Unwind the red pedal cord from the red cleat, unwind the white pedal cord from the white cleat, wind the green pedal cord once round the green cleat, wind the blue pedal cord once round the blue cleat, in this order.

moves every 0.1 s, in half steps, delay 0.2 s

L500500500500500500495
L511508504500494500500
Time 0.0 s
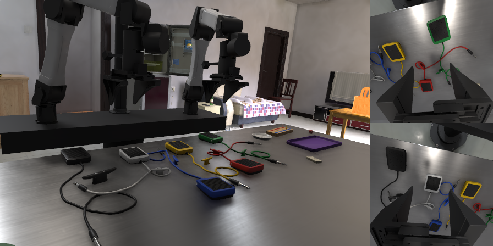C513 R458535445501600501582499558075 L532535487501600500583499556075

L531520508500484500491
L556536513500470500500
L582556519498456501491
L600570522500444503500
L609580519498440501492
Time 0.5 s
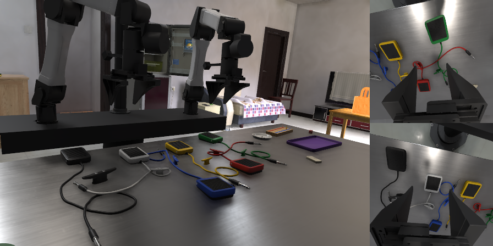C513 R458535446501600501582499558075 L535537488501600500579499561053

L611586515498438501500
L611588515498438501494
L604584513498440501500
L594578514496444501495
L583574513496448501500
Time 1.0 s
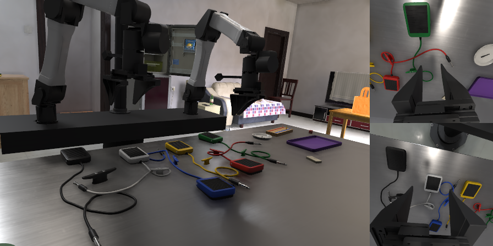C513 R458535446501600501582499558075 L553547494501600501556499583038

L571570512497452503500
L559562510498460501500
L545554506498466501500
L531542502498476501500
hold
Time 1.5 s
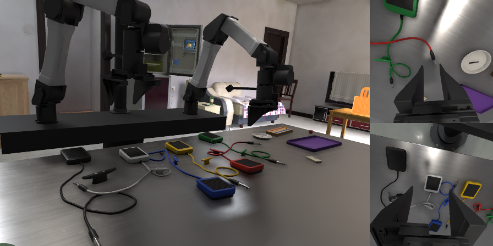C513 R458535446501600501582499558075 L567557497501600501531499595033

hold
hold
L497520500501494504500
L493536501501488504500
L487554500501482504500
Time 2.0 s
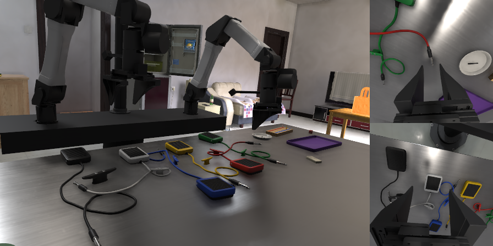C513 R458535446501600501582499558075 L570559497502600500525500597033

L484570500502480506500
L483580502
L489576499
L495568494500490503500
L499556493
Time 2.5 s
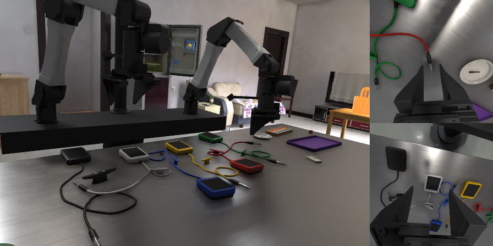C513 R458535446501600501582499558075 L568566498500600501519499598033

L501548492497494503490
L500542494
L497538497498496504481
L494534500
L494530502
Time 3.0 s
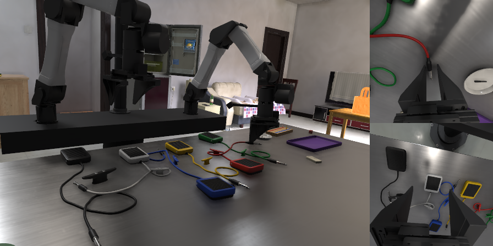C513 R458535446501600501582499558075 L568572497500600501517499599023

hold
hold
L493522504500498503487
hold
hold
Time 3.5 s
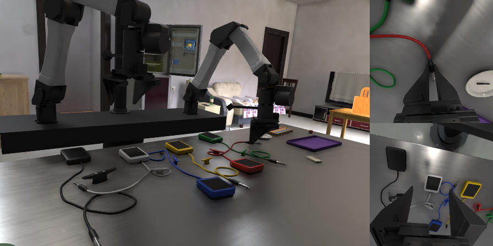C513 R458535446501600501582499558075 L569574497500600501516499599009

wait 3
R497508481500498500497 L495488497497500503500
R493516458500496500491 L495456488495504504500
R488528428498494501500 L493416474491508505500
R485540397498492501493 L488380458487512509500
R484552371498488501500 L482358431482516513500
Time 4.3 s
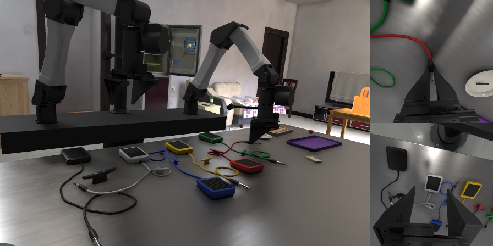C513 R458535444501600500582499558066 L568574497499600501517499599009

R487558356497484500493 L471352409480520517500
R490558345496480495500 L453366390484530522500
R492558341496478495493 L438386382490538522500
R489560338496476495500 L425406377492546518500
R489562340497476497495 L417430382490550513500
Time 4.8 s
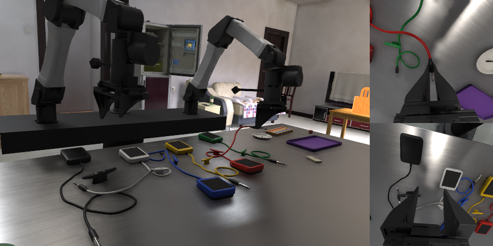C513 R454542427498600502581500558052 L569556486497600493523508597009

R489562349497476497500 L405440389488552508500
R487560363499478498496 L397440396484554503500
R489558380499480498500 L388434398479554500500
R490554400499482498497 L381432402476556500500
R491552416500484500500 L370434419477556501500
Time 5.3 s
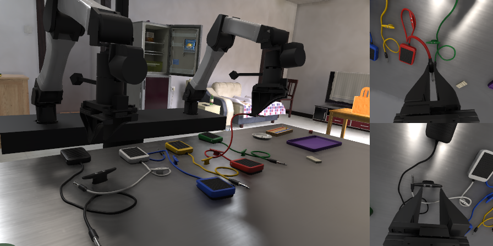C513 R453552402500600500577500564036 L559541464493599484547517587009

R490552430501486502500 L365440445480558504500
R491544444501488502500 L363450478485560507500
R492538457 L367458509491562511500
L374462540495564512500
L379458565495564512500
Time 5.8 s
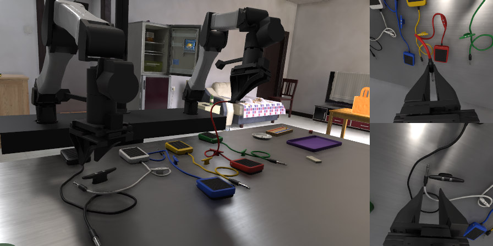C513 R452560387501600499572500569033 L538530449488596473573527563009

R495512491 L384456595496566511500
L390460621501566507500
L405466640504566502500
L425474652505564496500
L457488661508562491500
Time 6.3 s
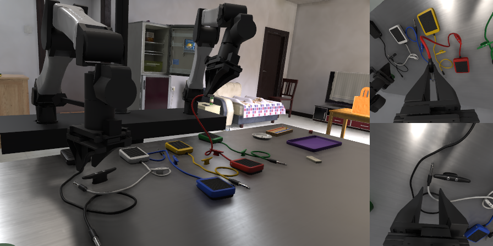C513 R452561384501600498571500571033 L519526458476595479588531537009

L493500667508560488500
L532516665510558484500
L565530661510558484500
L591544651513558484500
L614558642512556487500
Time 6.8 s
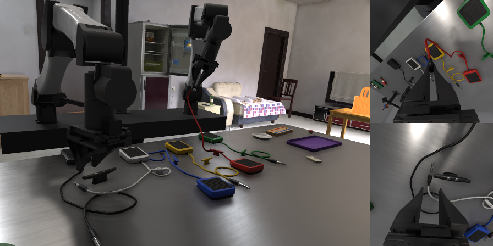C513 R452561384501600499570500571033 L512526481474596490595527512009

L627568626512556490500
L632576608509558492500
L637584585503560495500
L643590562499560496500
L647600542493558495500
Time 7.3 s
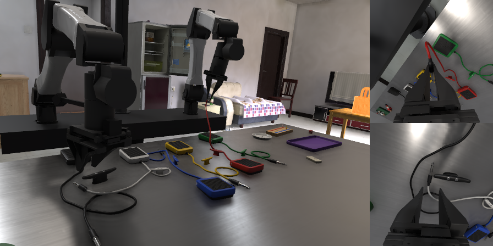C513 R452561384501600499570500571033 L529536505478597505597522490009

L648614528493556495500
L638634519493552492500
L620644510492546488500
L596638504490540485500
L574626497490532482500
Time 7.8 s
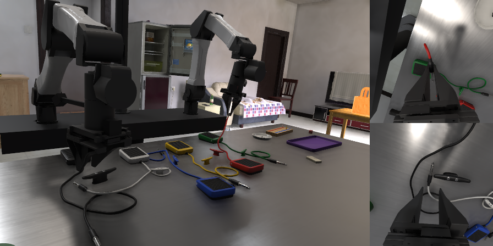C513 R452561384501600499570500571033 L550552514480598509592521469009

L554604493489522481500
L541584489490516482500
L532566491491510484500
L523552493493506485500
L519540497
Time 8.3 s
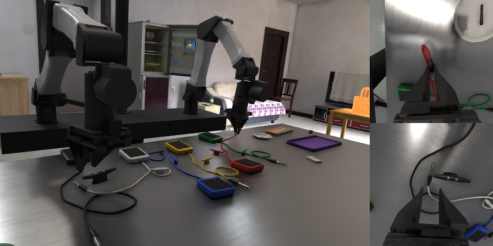C513 R452561384501600499570500571033 L559569515487599507588514455009

hold
hold
hold
hold
hold
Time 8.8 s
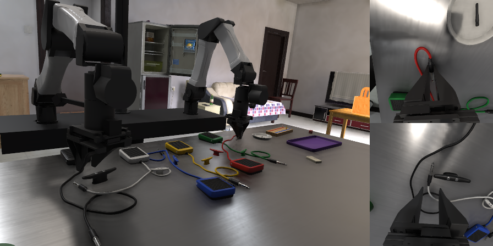C513 R452561384501600499570500571033 L561574513493600504588508454009

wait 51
R492528499504506502500 L502512506501502502517
R490546498505514503500 L501510504
R490562498505518503500 L503492503500500497500
R490576501505520503500 L507470499498498494500
R491582502 L507438496495496491500
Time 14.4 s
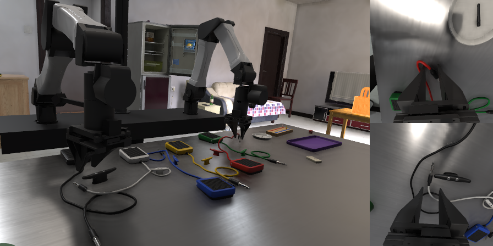C513 R452561384501600498571500571033 L561574514492600504588509454026

R494578505505512503500 L506404495494494487500
R497566503 L502376496493492485500
R499554498 L499366498491492484506
R497548497503506500500 L490380506495492488500
R496546498504506502491 L480404517500492494500
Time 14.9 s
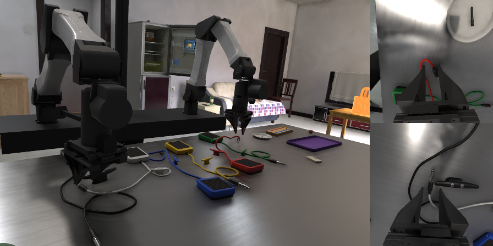C513 R451569384500600500575500566033 L560569514494600503589507454026

R496548501 L480436523
R494548502504504502489 L483460520
R496544501504504502500
R496540501
hold
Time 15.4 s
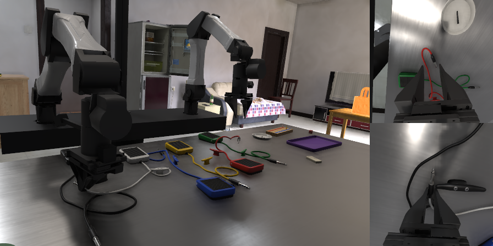C513 R451574384500600500576500565013 L559553514500600499590500457032

hold
hold
R496538501503504500487
hold
hold
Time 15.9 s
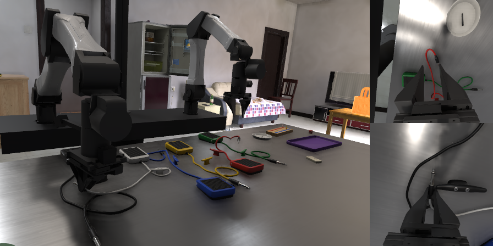C513 R451574384500600500576500565013 L558552516498600501591502458032

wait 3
R492510494501500502500 L512486471495486494500
R492478488500496500500 L518488447493474492500
R501442486499492496500 L523492422492458491500
R513404484498488491500 L527500403492446491500
R532374488498488486500 L526510396491438492500
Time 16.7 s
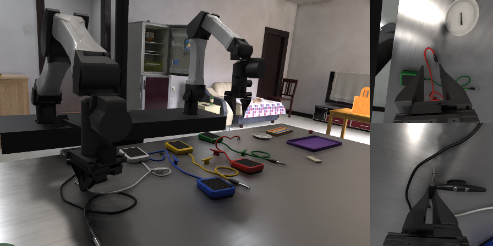C513 R451574384500600501576499565010 L559551514499600500592501461032

R551358501500492482500 L526512393491432492500
R565354529503504479500 L527510390489430494500
R569358559507516478500 L528510389486428493500
R574376598514532480500 L528510386488428495500
R577384623518544482500 L527512387486426496500
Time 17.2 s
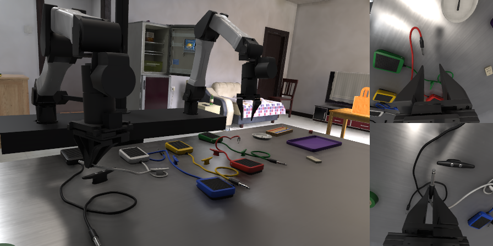C513 R457555379509599495574496568010 L563552498502600497599498489032

R587382631512554477500 L525512386487426498500
R595386632508560472500 L524512387486426499500
R605400631503562466500 L521514390487428500500
R620418618497560457500 L519516394489428502500
R639434597495558451500 L516518396488428505500
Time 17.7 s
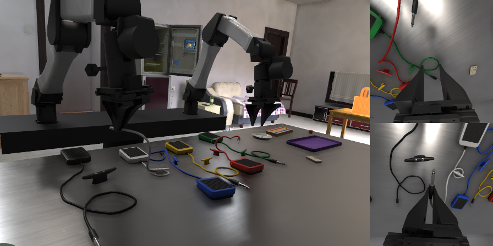C513 R469539398517599500584486553010 L569553480506599490597496524032

R653442574494558447500 L514524400490428506500
R668446542494560444500 L511528406490430506500
R678448513496560443500 L511534411491432508500
R677450479499562443500 L509540418492434509500
R673454449500562445500 L507546425492438509500
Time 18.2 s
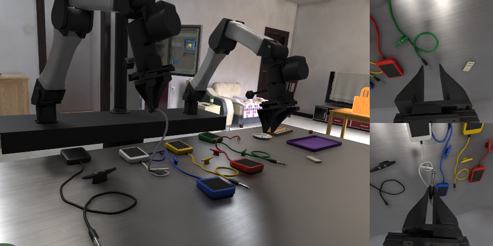C513 R487532415534594493590470530010 L574555463510598484583501556032

R664458414501562446500 L506544439492448509500
R653472389502562448500 L501542455497458508500
R626492370505560454500 L498534470498470507500
R596506357506558458500
R555516337504556462500
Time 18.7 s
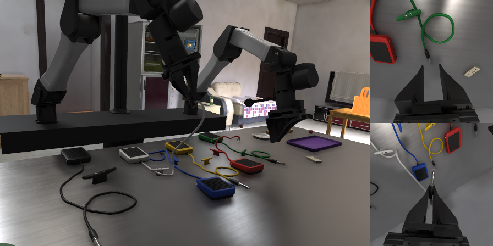C513 R512525409554582480584446504010 L576560453511598483564507576032

R515522321504558468500
R477524317502556475500
R450522319501554480500
R429520326500550484500
R413520335499546490500
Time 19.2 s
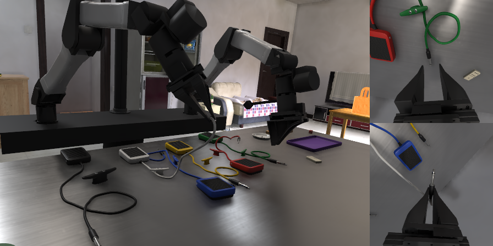C513 R517530387558575468573435479010 L576561451511598483559508580032

R397524346500544494500
R381532359504542499500
R366546378510542505500
R353558400516542510500
R343576425523542514500
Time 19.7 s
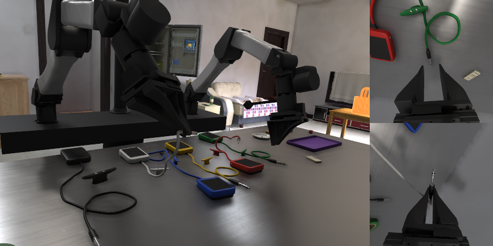C513 R502531362552573456563433462010 L576561451511598483559508580032

R335584449528542518500
R332586476534540521500
R333584496537538524500
R338578508539536524500
R349574511539532524500
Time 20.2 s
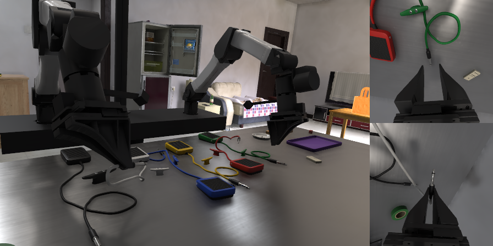C513 R477546349535583457558445441010 L576561451511598483559508580032

R364578514541530526500
R380592517543526526500
R404606520543522526500
R428614517542516524500
R449606517537512521500
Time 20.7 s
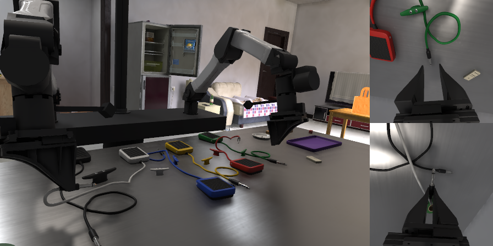C513 R454557349519594470553465423010 L576561451511598483559508580032

R465586517531508518500
R475562511523506514500
R481546509518506511500
R481538511
hold
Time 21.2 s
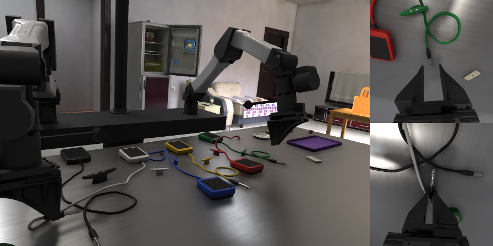C513 R449571350509598485552482416010 L576561451511598483559508580032

hold
hold
R482538510509504508500 L497530484500496500500
R481544509509504508517 L496550480500494503500
L495568478500492503500
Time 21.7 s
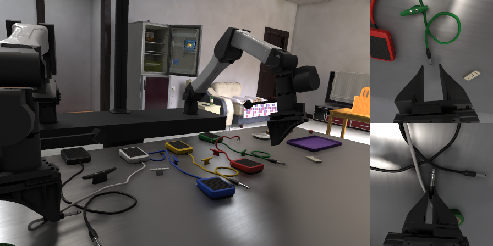C513 R448572350508599487552485416010 L576561451511598483559508580032

R482538507 L495582478
R485518507507502505500 L494580481501494502500
R488492508503500503500 L495570485
R491460508498498501500 L495560491
R494426508493498501500 L493556495
